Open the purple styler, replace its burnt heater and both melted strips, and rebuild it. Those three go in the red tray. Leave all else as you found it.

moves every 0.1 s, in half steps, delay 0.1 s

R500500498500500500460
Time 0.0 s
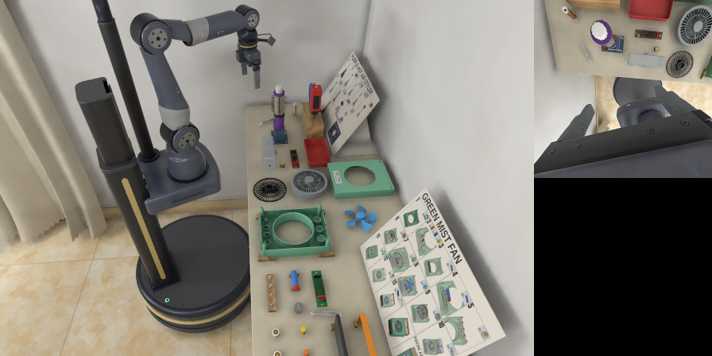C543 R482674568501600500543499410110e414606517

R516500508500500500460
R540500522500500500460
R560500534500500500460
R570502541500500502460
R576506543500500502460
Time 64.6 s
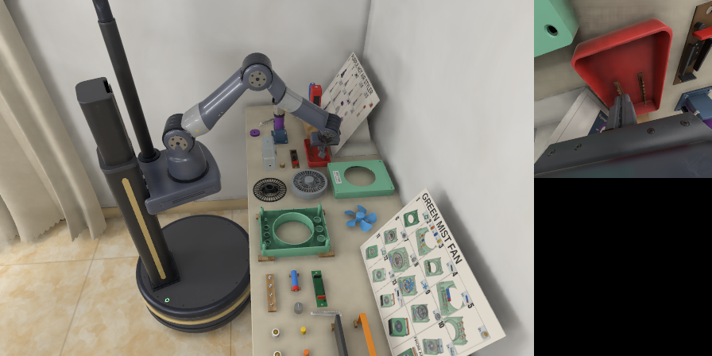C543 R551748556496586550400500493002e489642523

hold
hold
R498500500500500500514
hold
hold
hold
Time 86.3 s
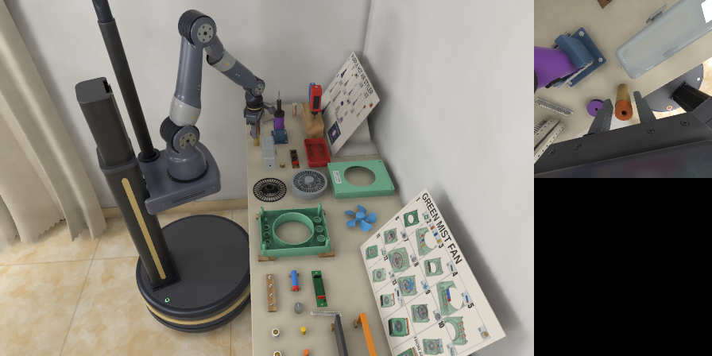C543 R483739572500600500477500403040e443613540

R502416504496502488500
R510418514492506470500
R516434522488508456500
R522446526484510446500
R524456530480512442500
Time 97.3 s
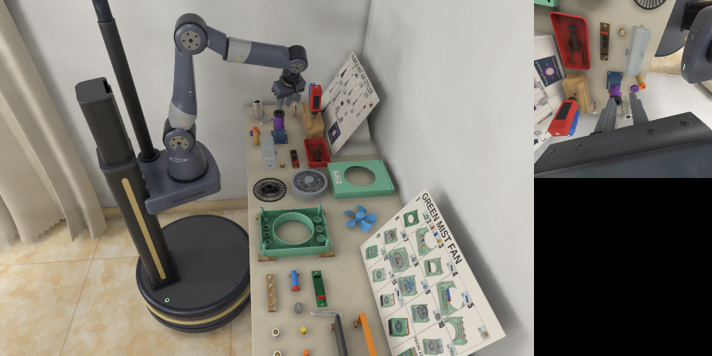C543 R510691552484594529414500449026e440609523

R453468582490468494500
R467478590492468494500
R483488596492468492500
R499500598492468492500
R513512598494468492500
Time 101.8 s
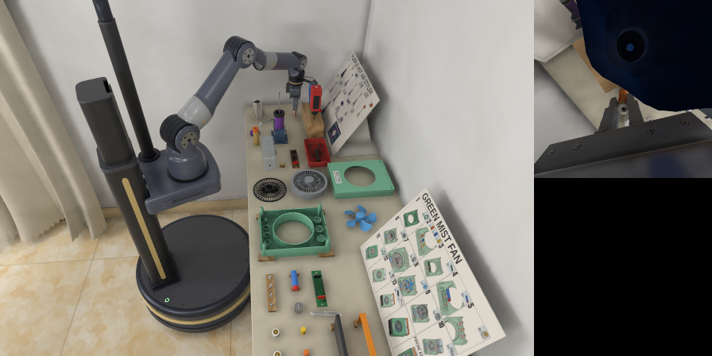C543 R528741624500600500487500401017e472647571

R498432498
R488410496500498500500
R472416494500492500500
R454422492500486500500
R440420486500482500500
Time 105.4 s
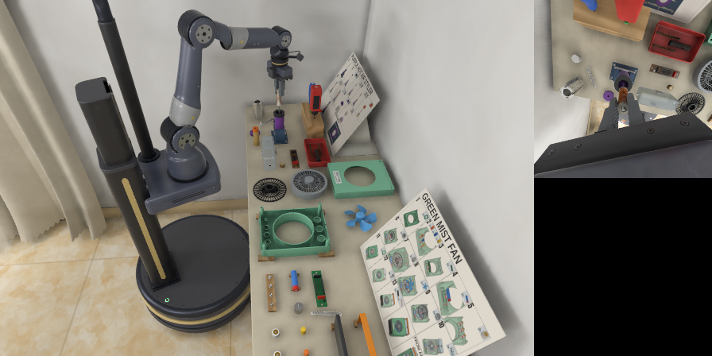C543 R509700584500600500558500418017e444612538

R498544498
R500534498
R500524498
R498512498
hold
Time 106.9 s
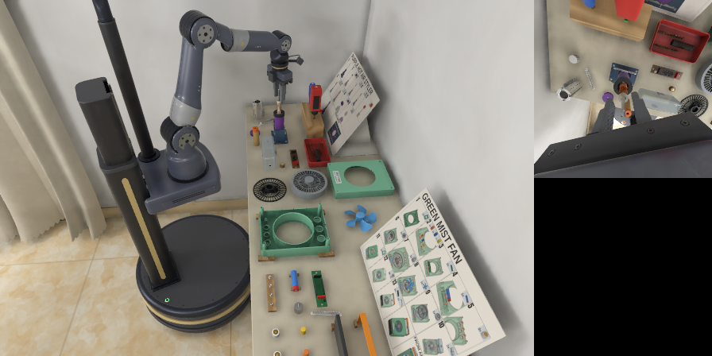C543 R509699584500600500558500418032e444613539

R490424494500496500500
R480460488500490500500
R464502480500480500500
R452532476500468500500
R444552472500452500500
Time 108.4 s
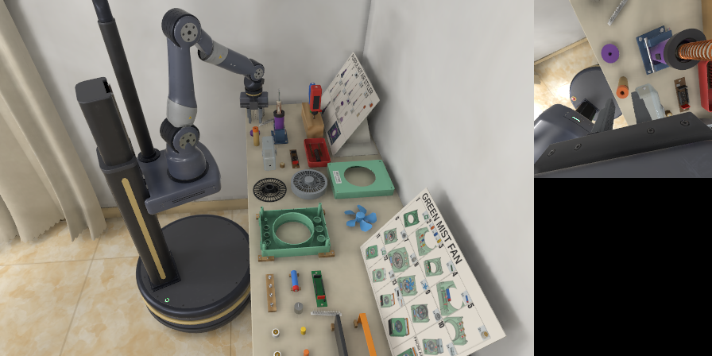C543 R483723571500600500600500500032e433609532

hold
R500524498500500500508
R502548500
R502558500
R502554500
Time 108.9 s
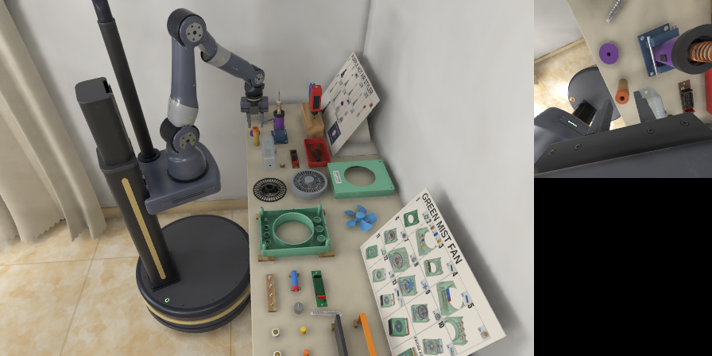C543 R484730572500600500600500500040e437610535

R500542498
R500528498
hold
hold
hold
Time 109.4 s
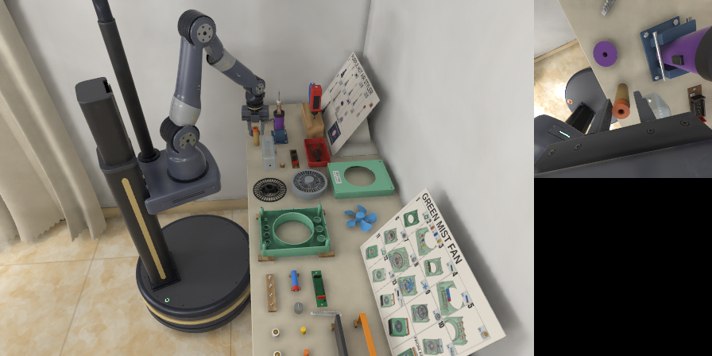C543 R484738572500600500600500500040e443613540

R500500500500502500479
hold
hold
hold
hold
hold
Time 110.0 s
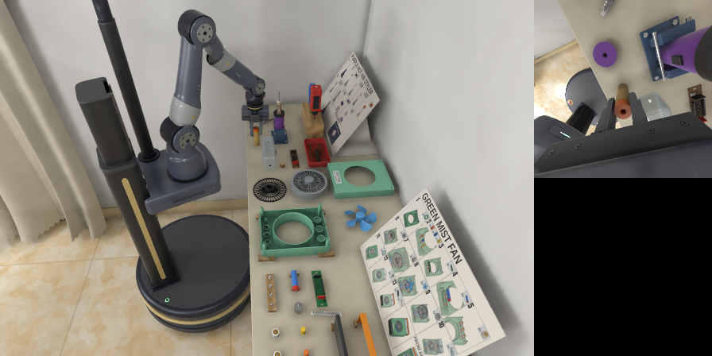C543 R484739572500600500600500499025e443613540

R500476498
R500434498
R502404500500504500500
R504402502500514500500
R510400506500524502500
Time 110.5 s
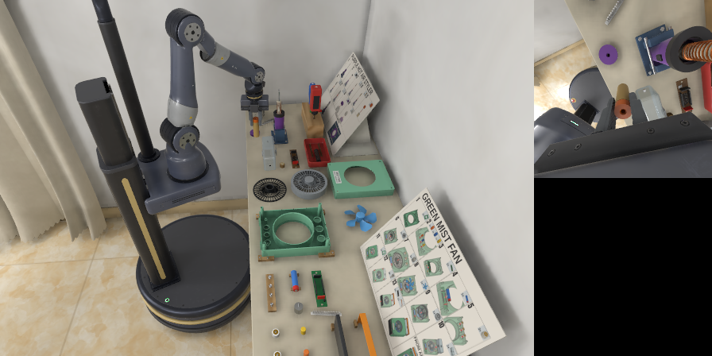C543 R484723572500600500600500496025e435609534

R518402508500534502500
R526404512500544500500
R530408514500550500500
R534406516500552500500
R536410516500552500500
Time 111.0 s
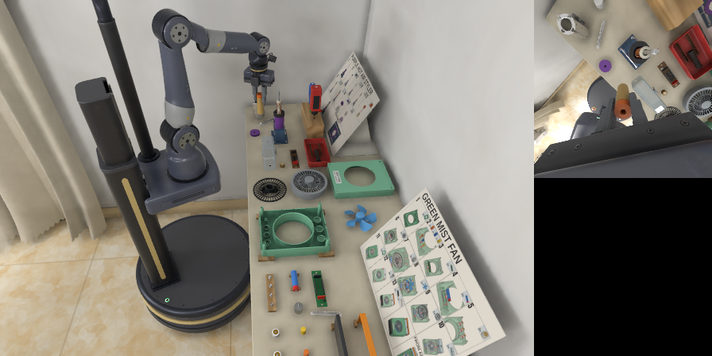C543 R490697575500600501591500459025e427607527

R542412520500552500500
R548416522500550502500
R550424522498542502500
R552434524498532500500
R546458522500522498500
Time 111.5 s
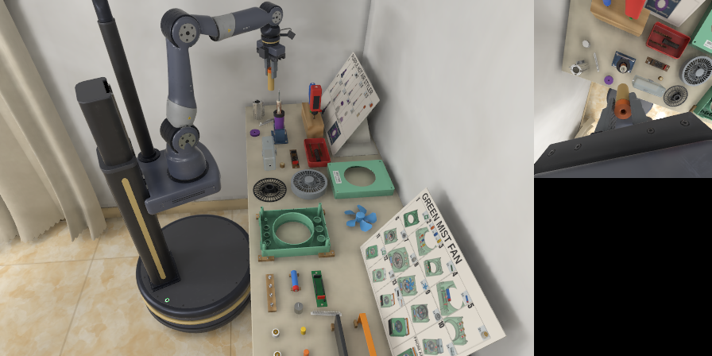C543 R502673581500600500564500423025e433608531

R530496514500512500500
R516520506500506500500
R508530502
R502524500
hold
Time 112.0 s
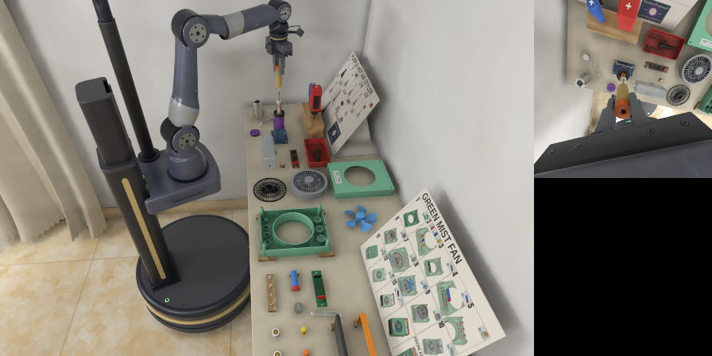C543 R509675584500600500557500418025e439611535

R498502498
hold
hold
R500516498
R500536498
R500544498
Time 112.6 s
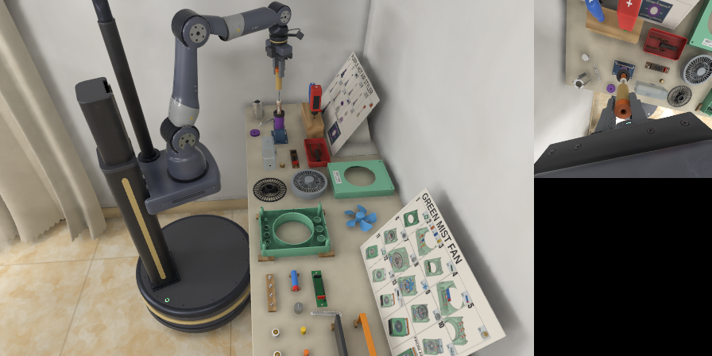C543 R509678584500600500557500418025e439611535

R500544498
R500544498
R500540498
R500536498
R498530498
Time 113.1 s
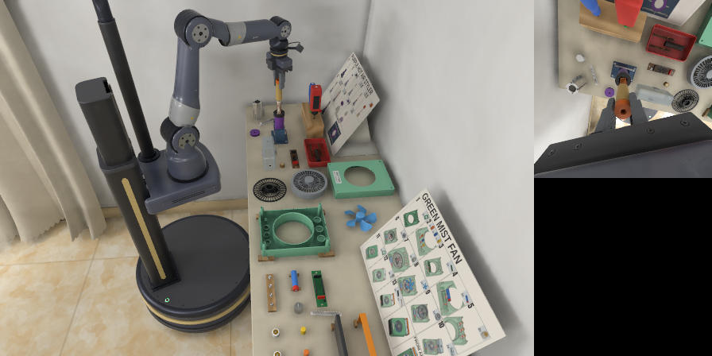C543 R509691584500600500557500418025e441611536

R498526498
R500526498
R500532498
R500538498
R500540498
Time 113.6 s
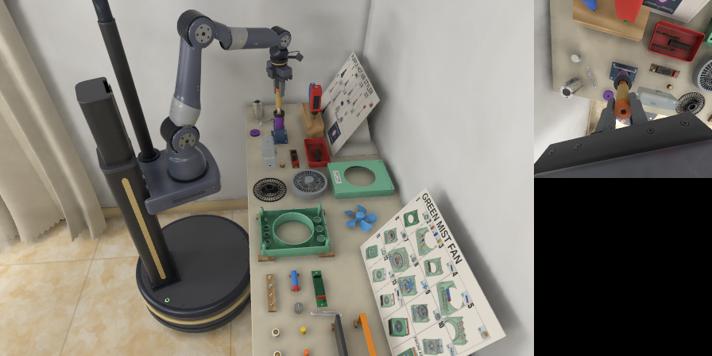C543 R509699584500600500558500418025e443612538

R498542498
R498534498
R498524498
R500510498
R500502498
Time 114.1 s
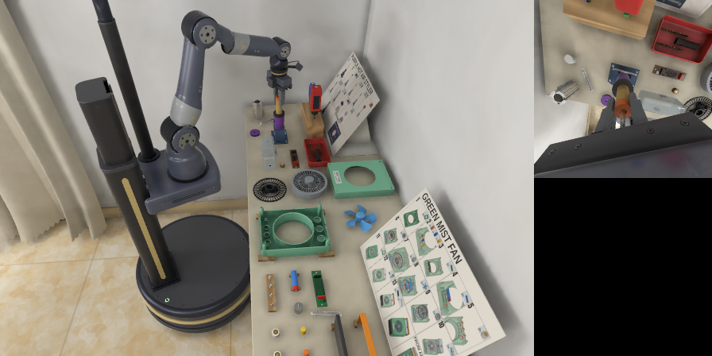C543 R509708584500600500558500418025e446613540

hold
hold
R498500498500500500516
hold
hold
hold
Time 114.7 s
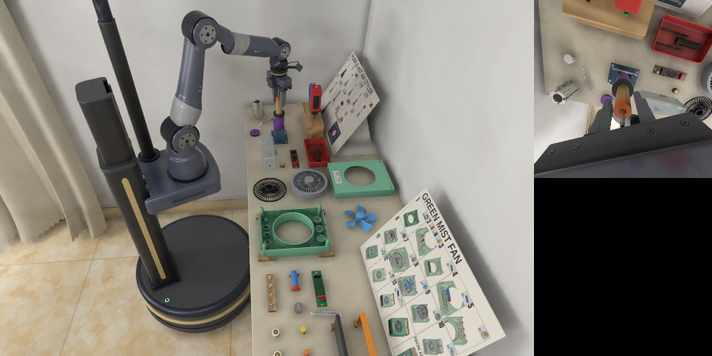C543 R509709584500600500558500418041e446613540

R500480500
R500448500
R500420498
R500406498
R496418506
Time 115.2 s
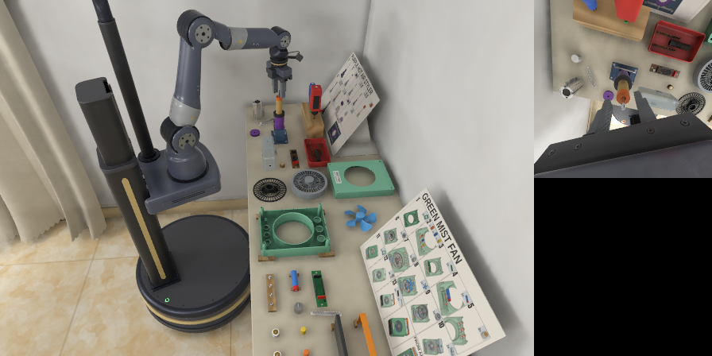C543 R509696584500600500558500418041e443612538

R490448516500498500500
R480478536500494500500
R470506558500490500500
R463530572500486500500
R461544576500482502500
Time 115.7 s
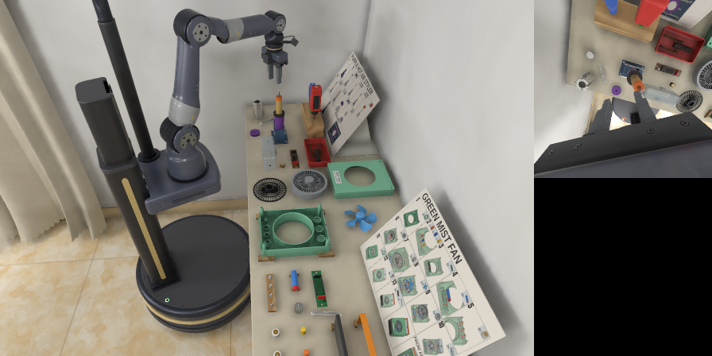C543 R504688594501600500562500422041e440612539

R461550574502480502500
R463554572502478500500
R463558568500478500500
R465564568500478500500
R469568562502480500500
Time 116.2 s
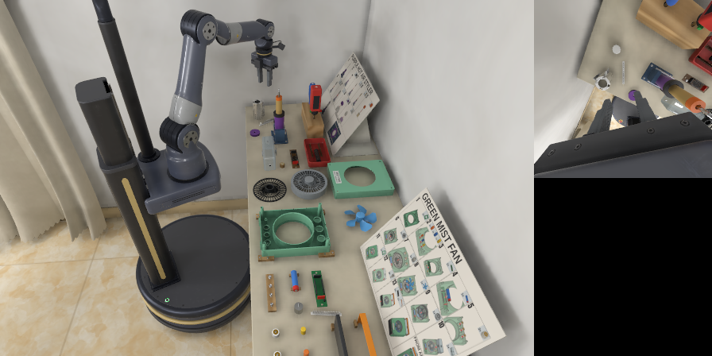C543 R493703615500600499577500436041e443616551

R470570556502482500500
R474572548502486500500
R482564532502492500500
R490544514
R496518504
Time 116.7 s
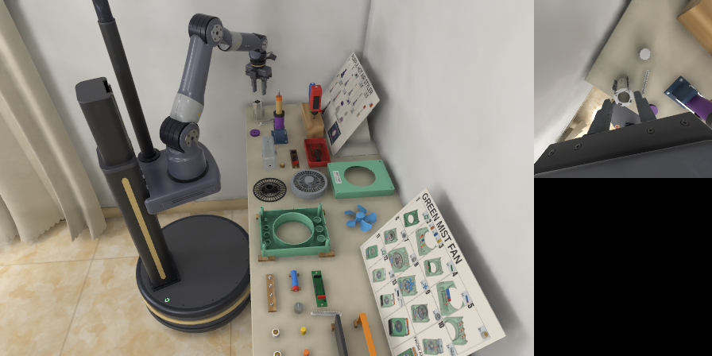C543 R486722628500600500584500446041e446623564

hold
hold
R500498498500498500500
hold
hold
R500498496500500500522
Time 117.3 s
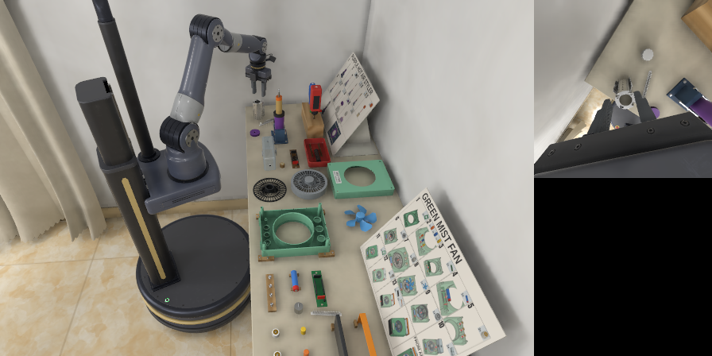C543 R486724628500600500585500447041e446624565

hold
hold
hold
hold
hold
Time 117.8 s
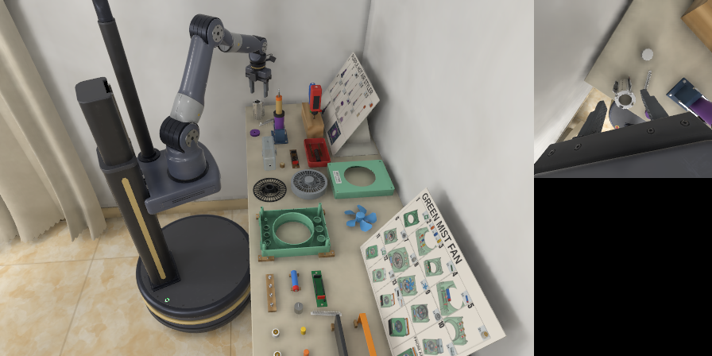C543 R486723628500600500585500447063e446624565

R500514498
R500544498
R500566498
R500572498
R500560496
R500540496
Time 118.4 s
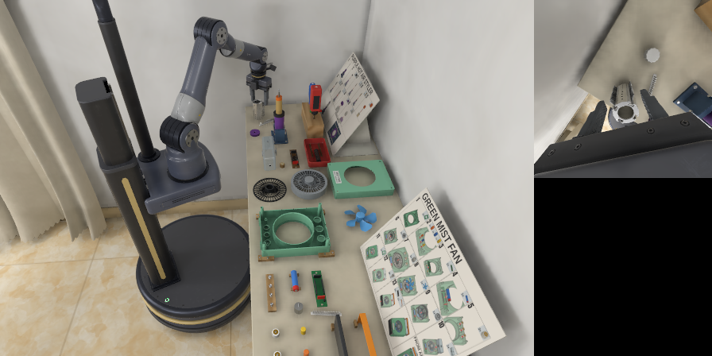C543 R486736628500600500585500447063e449629570

R500518498
R500504498
hold
hold
R500498498500500500474
hold
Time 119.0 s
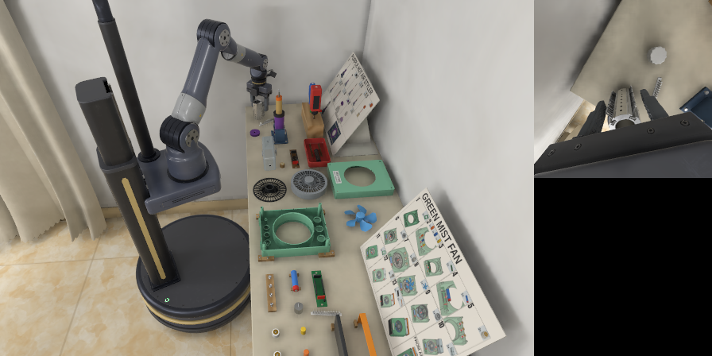C543 R487742628500600500585500447063e451631572

hold
hold
hold
hold
hold
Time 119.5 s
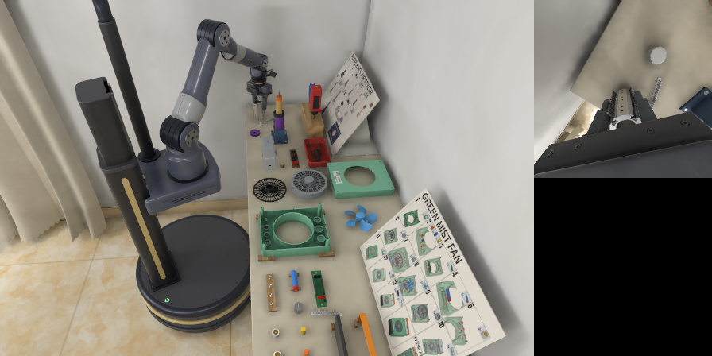C543 R487742628500600500585500447042e451631572

hold
R498498498502500500505
hold
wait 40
R500476498
R500434498
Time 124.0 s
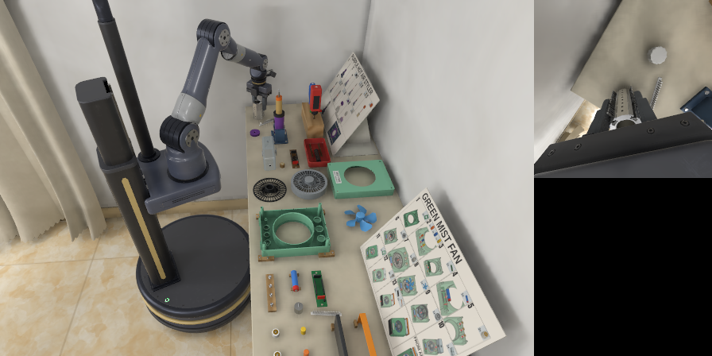C543 R486742628500600500585500447042e450631572

R504404490500502500500
R512396478
R522400464500504500500
R528402452500506500500
R530408448500508500500
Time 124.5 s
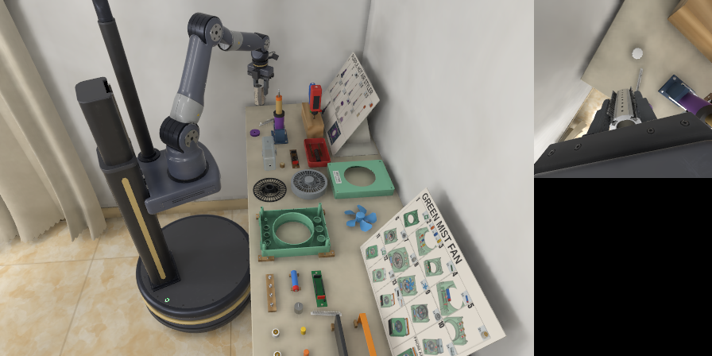C543 R490716622500600501583500444042e446622561

R534408444498510500500
R536410440498510500500
R535414438500510500500
R537418438500510500500
R539420436498510500500
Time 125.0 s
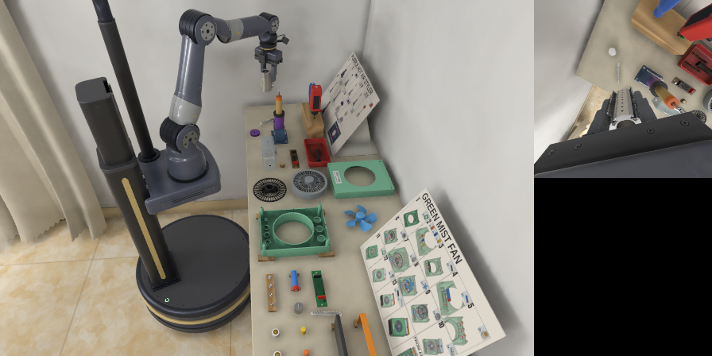C543 R499692607500600501578501437042e443615547

R541422432498508500500
R541430430500506500500
R535452438500504500500
R526484454
R516510472500502500500
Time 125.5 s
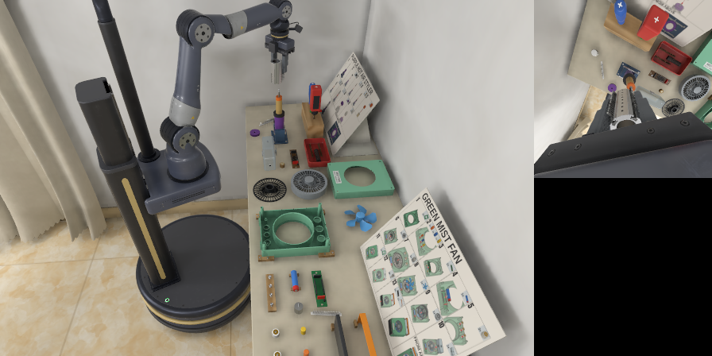C543 R510675589500600501574501432042e442612539

R506524486
R500522496
R500510498
hold
hold
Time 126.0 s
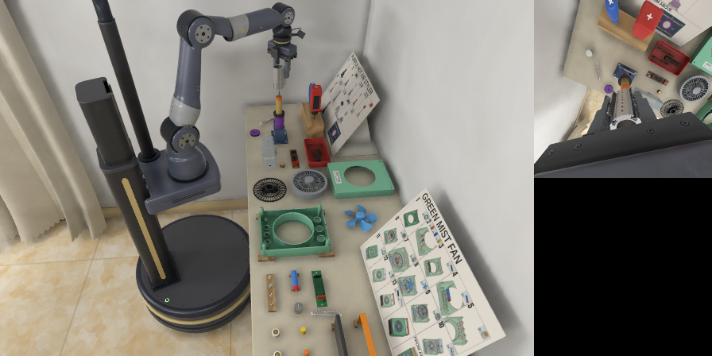C543 R512679587500600501573501432042e443612538

hold
R498520500500496500500
R498540500500494500500
R500544500500496500500
R500540500
R498534498
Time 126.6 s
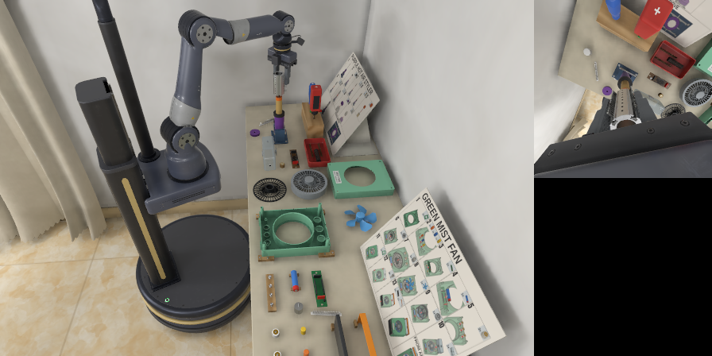C543 R512687587499600500575501434042e444612538

R498528498
R500528498
R498540498
R498544498
R498542498
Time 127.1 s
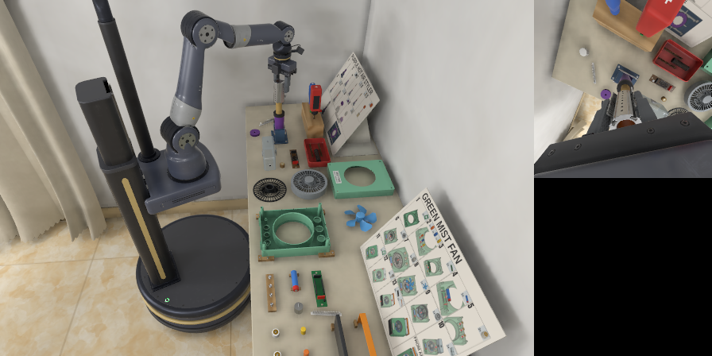C543 R512696587500600500575501434042e445613540

R498548498
R498546498
R500536498
R500526498
R498512498
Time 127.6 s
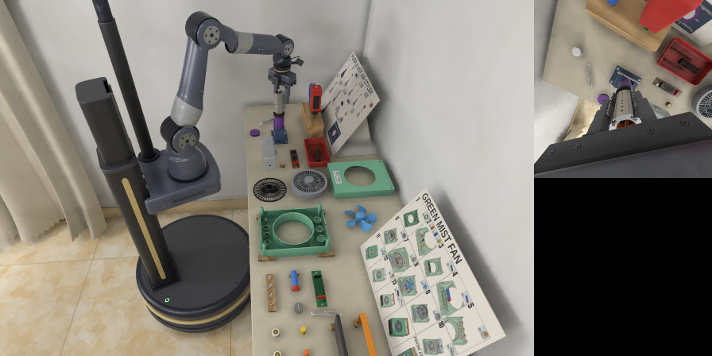C543 R512708587500600500575501434042e448615542

R498502498
hold
hold
hold
R498500496
hold
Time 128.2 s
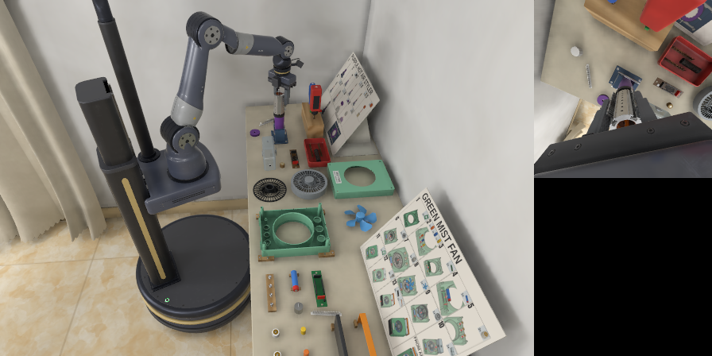C543 R511709587499600500575501434042e449615542

hold
hold
hold
hold
hold
hold
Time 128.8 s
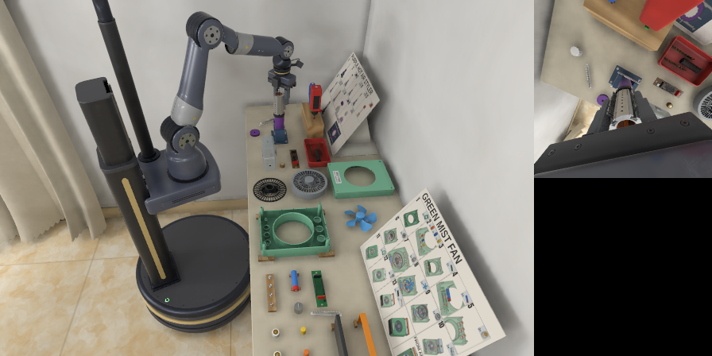C543 R511709587500600500575501434042e449615542

hold
hold
hold
hold
hold
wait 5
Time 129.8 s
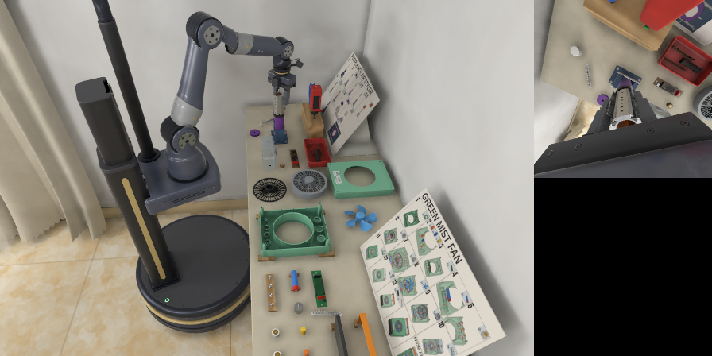C543 R511709587499600500575501434042e449615542

hold
hold
hold
hold
hold
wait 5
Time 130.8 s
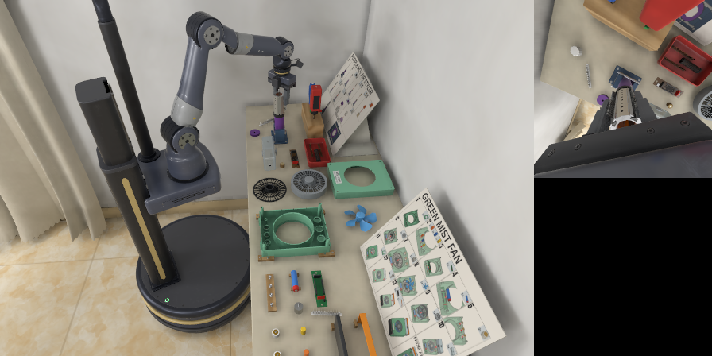C543 R511709587499600500575501434042e449615542

hold
hold
hold
hold
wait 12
R500498498500500500512
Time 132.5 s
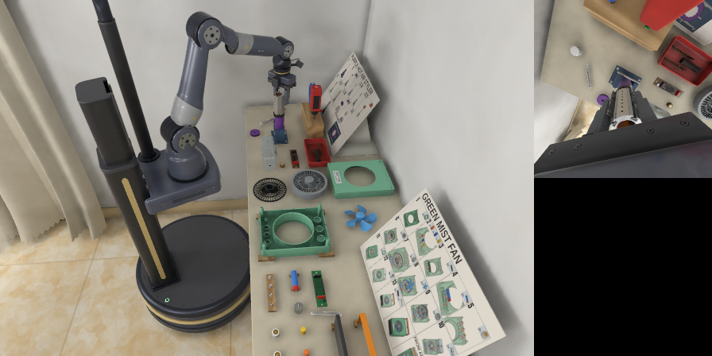C543 R511709587499600500575501434042e449615542

hold
hold
hold
R498488498
R498462498
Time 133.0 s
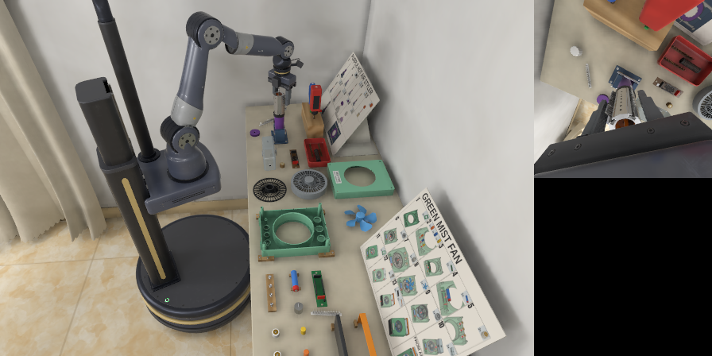C543 R511709587499600500575501434054e449615542

R498440498
R500434498
R502442498500508500500
R510464494500532500500
R516484492498556500500
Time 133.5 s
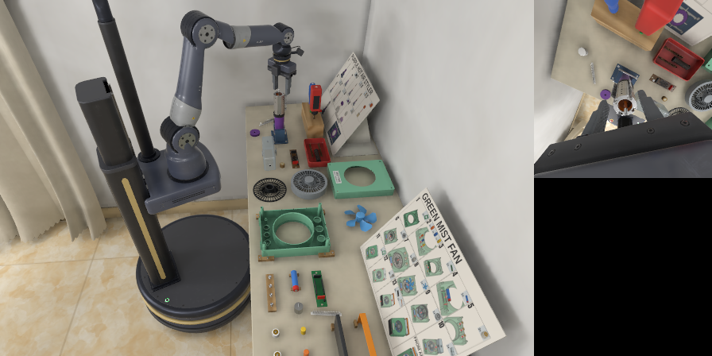C543 R511695587500600500573500432054e445613539

R518496492498572500500
R518504492500576500500
R518510490500572500500
R514518492500554500500
R506530496500528500500
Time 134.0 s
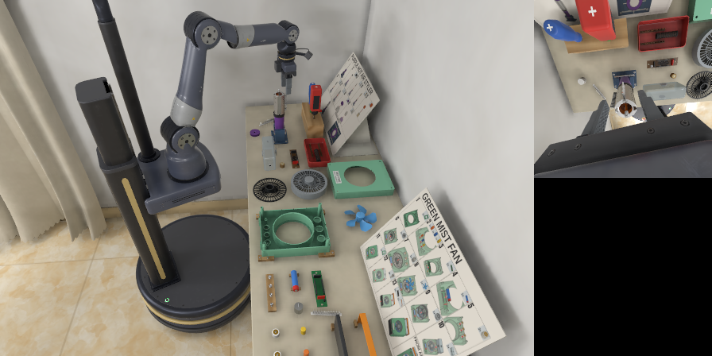C543 R516694585500600500519500402054e448614540

R500538498500508500500
R498538498
R500528498
R500512498
hold
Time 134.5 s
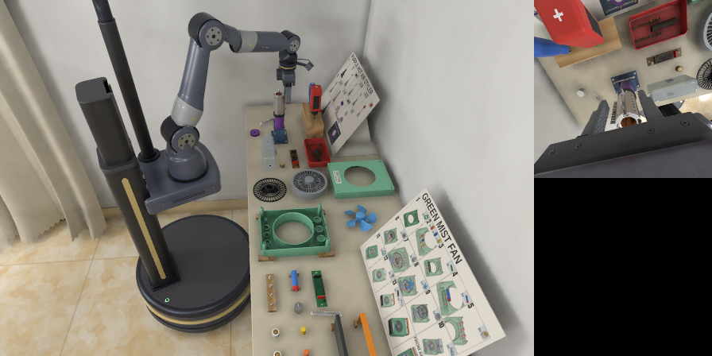C543 R517703584500600500507500400054e450615541

hold
R498498498500500500460
R498498498500500500460
R500498498500500500460
R500500500500500500460
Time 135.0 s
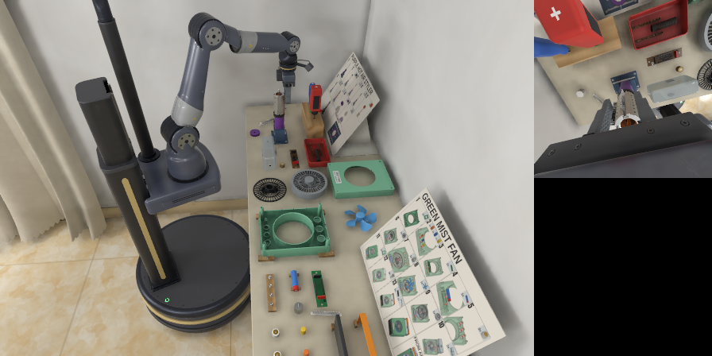C543 R517704584500600500507500400036e450615541

hold
hold
hold
hold
hold
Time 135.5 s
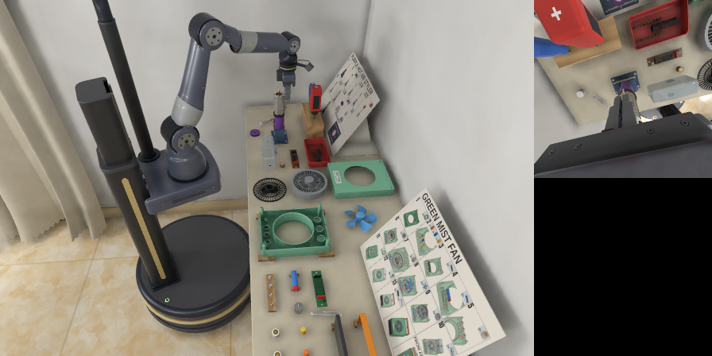C543 R517704584500600500507500400002e451616541

hold
R498498498500500500515
hold
R500498498
hold
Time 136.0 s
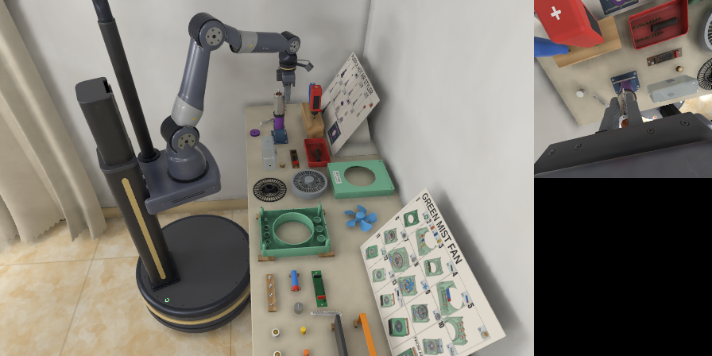C543 R517704584500600500507500400017e451616541

R500488498
R498460498
R496442500502492500500
R492454504502470500500
R490474508500448500500
